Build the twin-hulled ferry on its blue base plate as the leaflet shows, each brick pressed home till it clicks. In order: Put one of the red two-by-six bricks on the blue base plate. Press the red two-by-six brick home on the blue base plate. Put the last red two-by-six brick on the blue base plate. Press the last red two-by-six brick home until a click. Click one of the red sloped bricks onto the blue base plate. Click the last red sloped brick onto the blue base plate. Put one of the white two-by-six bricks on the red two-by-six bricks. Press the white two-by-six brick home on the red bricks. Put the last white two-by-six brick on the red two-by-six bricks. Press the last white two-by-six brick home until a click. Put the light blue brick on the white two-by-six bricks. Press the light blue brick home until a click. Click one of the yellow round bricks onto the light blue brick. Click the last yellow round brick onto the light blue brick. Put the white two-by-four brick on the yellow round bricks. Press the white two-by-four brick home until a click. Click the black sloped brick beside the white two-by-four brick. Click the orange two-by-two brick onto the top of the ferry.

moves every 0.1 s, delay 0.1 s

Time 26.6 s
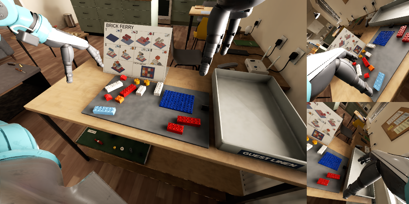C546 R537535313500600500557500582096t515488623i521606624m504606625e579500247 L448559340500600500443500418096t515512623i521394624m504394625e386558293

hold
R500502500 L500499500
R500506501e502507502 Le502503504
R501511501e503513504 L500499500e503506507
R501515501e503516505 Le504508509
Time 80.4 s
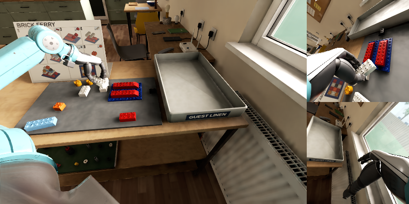C546 R575523281500600500557500582096t515488623i521606624m504606625e609499211 L444586366499600500437499422026t515475624i522435626m504434625e386556293

L535503503500527499500
L535503503500527500500
L534504503500527500500
L533505502500526499500
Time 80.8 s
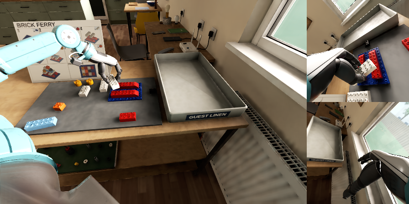C546 R575523281500600500557500582096t515488623i521606624m504606625e609499211 L459587367500600499411499454026t515475625i522435626m504434625e392545304

L529506502500522499500
L523508502500518499500
L514510501500513500500
L508511500501507500500
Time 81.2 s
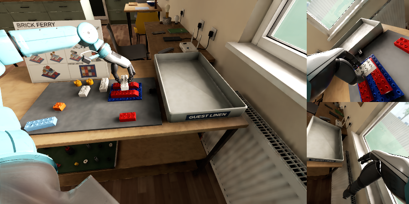C546 R575523281500600500557500582096t515488623i521606624m504606625e609499211 L472590368500600499401500486026t515475625i522435626m504434625e402534314

L504508500501503500500
L502504500
hold
L500501500
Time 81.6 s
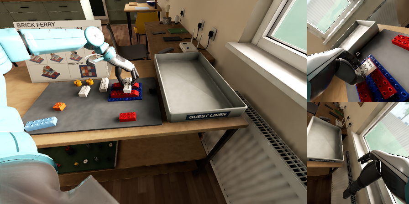C546 R575523281500600500557500582096t515488623i521606624m504606625e609499211 L474593368500600500400500493026t515475625i522435626m504434625e405533316

hold
hold
hold
L500501500500499499500
L500502500
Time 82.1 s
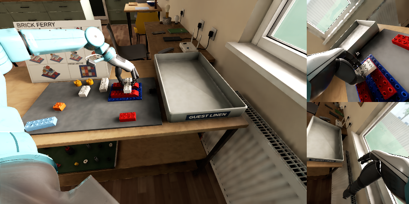C546 R575523281500600500557500582096t515488623i521606624m504606625e609499211 L474594368500600500400500493026t515475625i522435626m504434625e405533316

L500503499
L500503499t504475492i498517494
L500503500
L500503500
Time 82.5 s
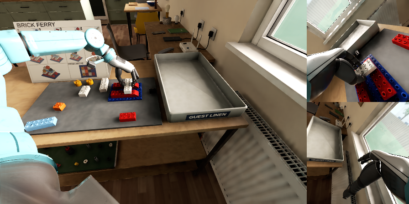C546 R575523281500600500557500582096t515488623i521606624m504606625e609499211 L474595368501600500400501492026t515475625i522435625m504434625e404534316

L499504500
L499505500
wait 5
L499503501t502487497i500509498m500504499
L499501501t500501500i500501500m500501500
L500500500i500499500m500499500
L500499500t500501500i500499500m500498500
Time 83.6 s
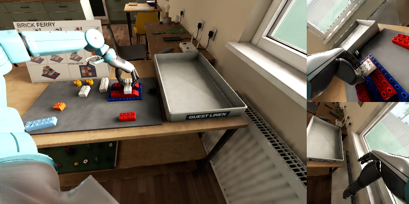C546 R575523281500600500557500582096t515488623i521606624m504606625e609499211 L474595368501600500400501492028t515477625i521434626m504434626e404534316

L499495500t500501500i500498500m500498500
L499490500t500502500i500497500m500497500
L497486500t500505500i500492500m500494500
L493486499500501501500t500503500i500494500
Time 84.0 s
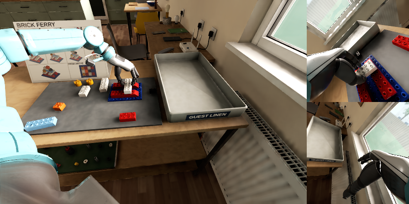C546 R575522281500600500557500582096t515488623i521606624m504606625e609499211 L474592368501600500400501492033t515479625i521431626m504430626e404534316

L485493498
L481500497
L486505497
L494508499
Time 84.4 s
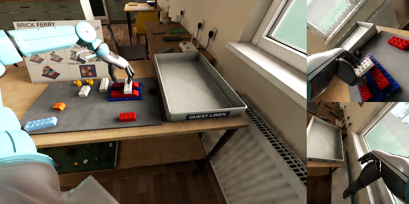C546 R575523281500600500557500582096t515488623i521606624m504606625e609499211 L468590367500600500400500493040t515481625i521426626m504426626e401535313

L499513500500500500500
L499515500
L498517500
L498520500m500498501
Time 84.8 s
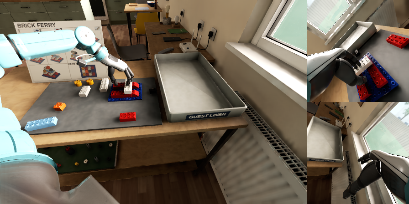C545 R575523281500600500557500582096t515488623i521606624m504606625e609499211 L467592368502600501400502493039t515481625i521427625m504427624e400537313

L497518500i501497500
L494517500m500496502
L494516500i501494501
L493516500m500495503
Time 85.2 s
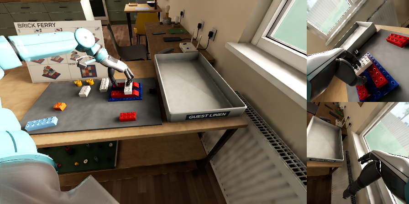C545 R575523281500600500557500582096t515488623i521606624m504606625e609499211 L467593368503600502400503493039t515481625i521428625m504427624e399537313

Li500495501
L495515500
L498509500i500496501
L500502500
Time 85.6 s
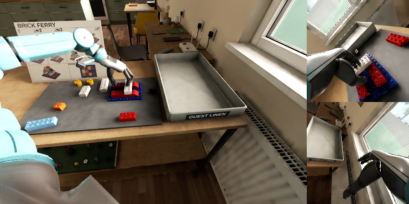C545 R575523281500600500557500582096t515488623i521606624m504606625e609499211 L466593368503600502400503493041t515481625i521425625m504425624e399538312

L502494500m500498503
L503488500
L502489500i500501500m500500501
Li500503500m500502499
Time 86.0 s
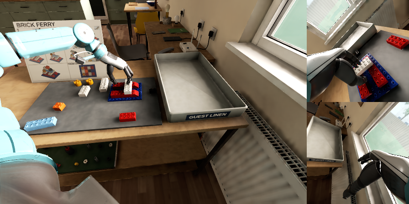C546 R575522281500600500557500582096t515488623i521606624m504606625e609499210 L467590367501600500400501493044t515481625i521422626m504423627e399536312

Lm500503498
Lm500502498
hold
hold
L493496505t500505500i500495500m500494500
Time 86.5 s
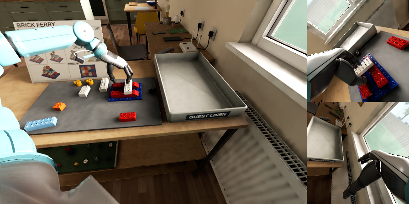C546 R575522281500600500557500582096t515488623i521606624m504606625e609499211 L467589367500600500400500493041t515481625i521425626m504426625e400536312

L484491511500499500500t500507500i500493500m500492500
L474491518500498500500
L466496523500498500500m500497500
L462505525500498500500e503502504
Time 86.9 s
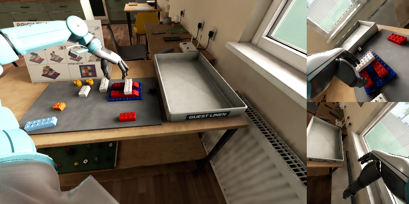C546 R575522281500600500557500582096t515488623i521606624m504606625e609499211 L459586373500600500400500491054t515487625i521419626m504418625e400536312

L462513525500497500500e506502507
Re501501500 L467516523e509502508
L474515518500498501500
L481514512
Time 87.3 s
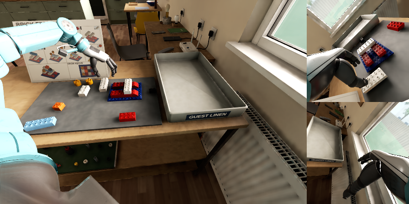C546 R575522281500600500556500583096t515488623i521606624m504606625e609499211 L444591382501600500401501488055t515488625i521419626m504418625e402536314

L487512509
L494507505
hold
hold
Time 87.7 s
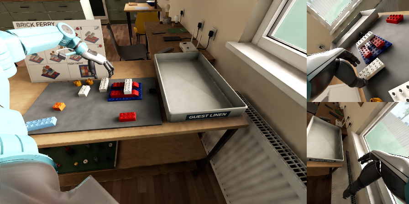C546 R575522281500600500557500582096t515488623i521606624m504606625e609499211 L439595386500600500401500487055t515488625i521419626m504418625e405536317

L500500500
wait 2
L500505499t500494500i500505500m500505500
L500510499
L500513499i500505500m500505500
L500514499t500496500i500506500m500505500
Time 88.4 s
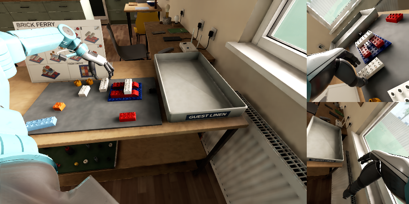C546 R575522281500600500557500582096t515488623i521606624m504606625e609499211 L439597385500600500401500487047t515484625i521422626m504422625e405537317

L500511499t500496500i500506500m500505500
L500508500t500496500i500507500m500505500
Lt500496500i500507500m500505500
Lt500495500i500507500m500505500
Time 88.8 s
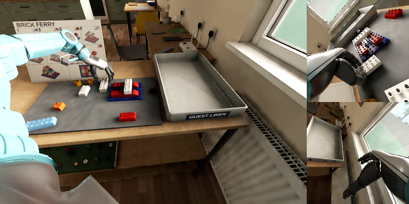C546 R575522281500600500557500582096t515488623i521606624m504606625e609499211 L439601385500600500401500487037t515480625i521429626m504427625e406538318

Lt500495500i500507500m500505500
Lt500500499i500502500m500505500
Li500501499m500505500
Lt500497500i500505499m500500499
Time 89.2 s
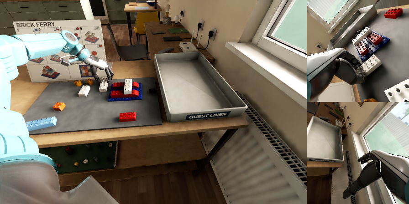C546 R575522281500600500557500582096t515488623i521606624m504606625e609499211 L439602385500600500401500487029t515478625i522434626m504433626e406538318

Lt501487498i499510498m500501499
Lt502477495i499515496m500504498
Lt502473492i499518494m500507498
hold
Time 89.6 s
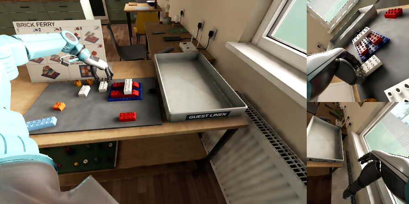C546 R575522281500600500557500582096t515488623i521606624m504606625e609499211 L439602385500600500401500487028t515477625i521436626m504434625e406538318

hold
L500490499m500507497
L502479498
L510471494
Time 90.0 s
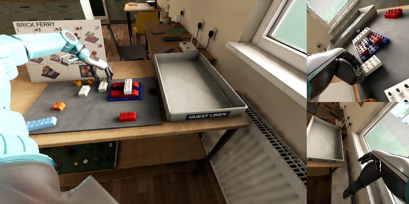C546 R575522281500600500557500582096t515488623i521606624m504606625e609499211 L439600385500600500401500487026t514476624i522436626m504434625e405538317

L519470488500501500500
L529478481500502499500
L535489476500502499500
L533499478500502500500
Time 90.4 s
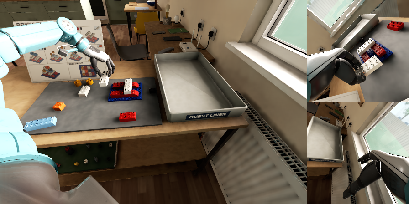C546 R575522281500600500557500582096t515488623i521606624m504606625e609499211 L447589380500600500401500488026t514476624i522436626m504434625e401536314

L526506482500502500500
L515510490t504475492i498519493
L505512496500501499500
L501509499
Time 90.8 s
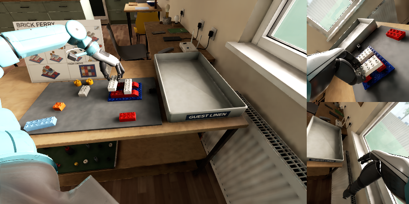C546 R575522281500600500557500582096t515488623i521606624m504606625e609499211 L458590373500600500400500491026t514476624i522436626m504434625e399537312

L500505500
L500502500
hold
hold
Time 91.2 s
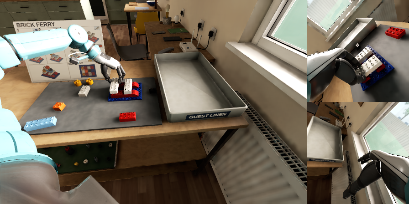C546 R575522281500600500557500582096t515488623i521606624m504606625e609499211 L458593372501600500400501491026t515476624i520435626m504435625e399538312

hold
hold
L500501500498501499500
L499503500497501498500
L499504500
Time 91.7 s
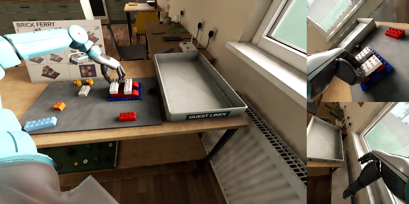C546 R575522281500600500557500582096t515488623i521606624m504606625e609499211 L458593372502600499400501492026t515476624i520435626m504435625e399537312

L500503500499500499500
L500503500
L500503500
L500504500
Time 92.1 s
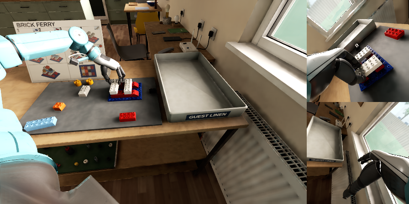C546 R575522281500600500557500582096t515488623i521606624m504606625e609499211 L458595372503600497400503492026t515476624i520436626m504435624e400537313

L500505500
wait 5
L499503500t501487497i500509497m500503499
L500501500t500499500i500501500m500501500
L500500500t500501500i500499500m500499500
L500499500t500501500i500498500m500498500
L499495500t500501500i500498500m500497500
L499490499t500502500i500498500m500497500
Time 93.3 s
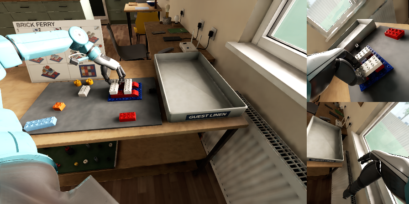C546 R575522281500600500557500582096t515488623i521606624m504606625e609499211 L458594372503600497400502492030t515479624i521433626m504433625e400537313

L497486496502500502500t500505500i500490499m500494500
L493487492503500503500t501503500i500492499
L486492486t501501500
L481499482i500499500m500498501
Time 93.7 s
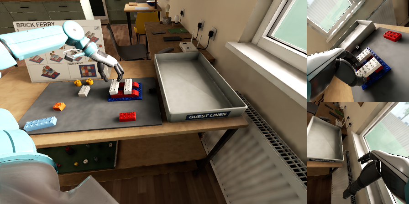C546 R575522281500600500557500582096t515488623i521606624m504606625e609499211 L455589370500600500400500492041t515482624i521425625m504427625e397538310

L486505488t500499500
L495509495
L499513499
L499516500
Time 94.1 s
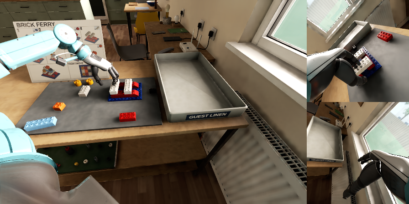C546 R575522281500600500557500582096t515488623i521606624m504606625e609499211 L451591366501600500400501492040t515481624i521426625m504426625e393544305

L498517500
L497519500i501499500
L496518500i501498501m501498501
L495516500i501496501
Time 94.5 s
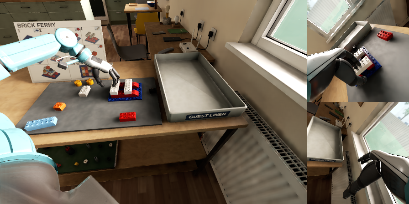C545 R575522281500600500557500582096t515488623i521606624m504606625e609499211 L451593366503600502400503492038t515481624i521429624m504428624e392545305

L494516500i500495501m500496502
L493516499i500495501
Lm500497503
L495514500m500498503
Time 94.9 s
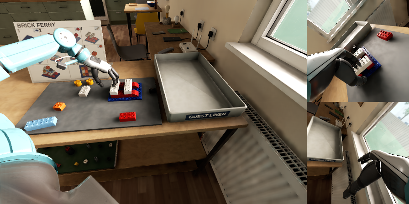C545 R575522281500600500557500582096t515488623i521606624m504606625e609499211 L450593366504600501400504492041t515481624i521426625m504425624e392546305

L498509500i500497502
L500502500
L502494500i500498501
L502489500m500499502
